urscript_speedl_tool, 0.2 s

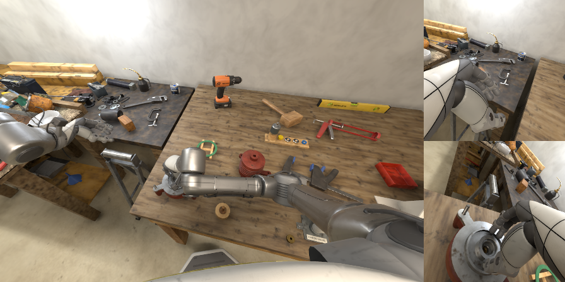R -153 604 318, 0 100 0, -80 0 60, 50, tips 13 18 134, 26 84 136, 7 83 136, -11 44 70. L -388 424 399, 54 77 35, 54 0 -84, 34, tips 14 -26 134, 26 -76 135, 7 -76 136, -11 -43 71. Base. Camera 689, 0 76 66, 100 0 0

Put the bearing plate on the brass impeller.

speedl(in_tool([0.000, 0.000, 0.000, 0.00, 0.00, 0.00]), a=5) # right
rq_move(125) # right
set_thumb([0.002, 0.011, 0.000]) # right
set_index([0.002, -0.018, 0.003]) # right
set_middle([0.000, 0.000, 0.000]) # right
set_ring([0.000, -0.002, 0.005]) # right
speedl(in_tool([0.000, 0.000, 0.000, 0.00, 0.00, 0.00]), a=5) # left
rq_move(172) # left
set_thumb([0.000, 0.000, 0.000]) # left
set_index([0.000, 0.000, 0.000]) # left
set_middle([0.000, 0.000, 0.000]) # left
set_ring([0.000, 0.000, 0.000]) # left
set_base([0.000, 0.000, 0.00])
